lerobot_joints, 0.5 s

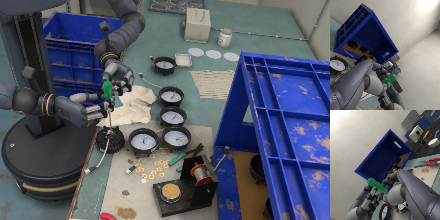R joints 71 41 -110 94 103 35 62, 595 -28 201, 17 99 0, 99 -17 1, 11, tips 16 34 124, 23 60 125, 6 59 125, -10 42 56, -22 42 51. L joints 27 24 -54 105 -42 -37 162, 589 -17 230, 53 -85 0, -85 -53 -4, 11, tips 15 -35 124, 23 -61 125, 6 -61 124, -10 -43 55, -22 -42 51. Torso joints 699. Camera 1139 -360 743, -52 53 -67, 65 75 9
{"right_j1.pos": 70.8, "right_j2.pos": 40.5, "right_j3.pos": -109.9, "right_j4.pos": 93.9, "right_j5.pos": 103.4, "right_j6.pos": 35.0, "right_j7.pos": 62.0, "right_grip.pos": 12, "right_thumb_x.pos": 16.0, "right_thumb_y.pos": 33.8, "right_thumb_z.pos": 123.5, "right_index_x.pos": 23.5, "right_index_y.pos": 60.4, "right_index_z.pos": 125.1, "right_middle_x.pos": 6.1, "right_middle_y.pos": 59.4, "right_middle_z.pos": 125.0, "right_ring_x.pos": -10.0, "right_ring_y.pos": 42.3, "right_ring_z.pos": 56.0, "right_little_x.pos": -22.0, "right_little_y.pos": 41.9, "right_little_z.pos": 50.7, "left_j1.pos": 26.6, "left_j2.pos": 23.7, "left_j3.pos": -53.9, "left_j4.pos": 105.2, "left_j5.pos": -41.6, "left_j6.pos": -36.7, "left_j7.pos": 161.6, "left_grip.pos": 12, "left_thumb_x.pos": 15.4, "left_thumb_y.pos": -34.8, "left_thumb_z.pos": 123.5, "left_index_x.pos": 22.9, "left_index_y.pos": -61.1, "left_index_z.pos": 124.7, "left_middle_x.pos": 6.3, "left_middle_y.pos": -60.7, "left_middle_z.pos": 124.3, "left_ring_x.pos": -10.0, "left_ring_y.pos": -43.2, "left_ring_z.pos": 55.4, "left_little_x.pos": -21.8, "left_little_y.pos": -41.6, "left_little_z.pos": 50.7, "t1.pos": 699.3}

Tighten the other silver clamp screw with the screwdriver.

{"right_j1.pos": 70.7, "right_j2.pos": 40.6, "right_j3.pos": -110.0, "right_j4.pos": 93.7, "right_j5.pos": 103.1, "right_j6.pos": 34.9, "right_j7.pos": 62.3, "right_grip.pos": 0, "right_thumb_x.pos": 16.0, "right_thumb_y.pos": 51.8, "right_thumb_z.pos": 116.8, "right_index_x.pos": 22.0, "right_index_y.pos": 50.6, "right_index_z.pos": 121.8, "right_middle_x.pos": 5.2, "right_middle_y.pos": 49.2, "right_middle_z.pos": 120.6, "right_ring_x.pos": -10.6, "right_ring_y.pos": 41.8, "right_ring_z.pos": 56.7, "right_little_x.pos": -21.6, "right_little_y.pos": 42.0, "right_little_z.pos": 50.5, "left_j1.pos": 26.6, "left_j2.pos": 23.7, "left_j3.pos": -53.9, "left_j4.pos": 105.1, "left_j5.pos": -41.5, "left_j6.pos": -36.6, "left_j7.pos": 161.7, "left_grip.pos": 29, "left_thumb_x.pos": 15.1, "left_thumb_y.pos": -22.4, "left_thumb_z.pos": 123.9, "left_index_x.pos": 23.0, "left_index_y.pos": -71.0, "left_index_z.pos": 124.7, "left_middle_x.pos": 7.3, "left_middle_y.pos": -70.6, "left_middle_z.pos": 124.5, "left_ring_x.pos": -10.0, "left_ring_y.pos": -41.2, "left_ring_z.pos": 57.4, "left_little_x.pos": -21.8, "left_little_y.pos": -40.6, "left_little_z.pos": 52.7, "t1.pos": 699.1}
